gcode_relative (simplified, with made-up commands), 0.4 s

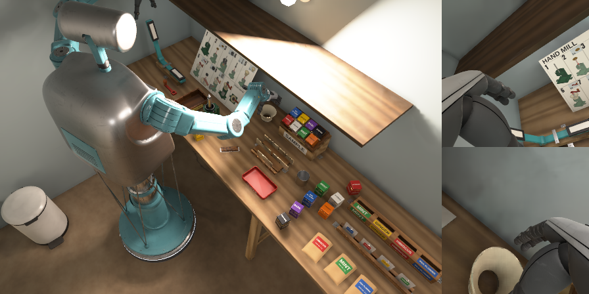R 629 -345 880, 0 0 -100, 93 -37 0, 96, tips 15 -12 123, 24 106 124, 7 106 126. L 494 263 1275, 0 0 -100, -100 0 0, 96, tips 15 12 123, 21 -106 124, 4 -106 125. Base. Camera -426 -781 2069, 49 34 -81, 56 -83 -1

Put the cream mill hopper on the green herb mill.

T1 G91 G1 X0.3 Y-0.1 Z-19.6 A-0.4 B-0.2 C0.0 S96.0
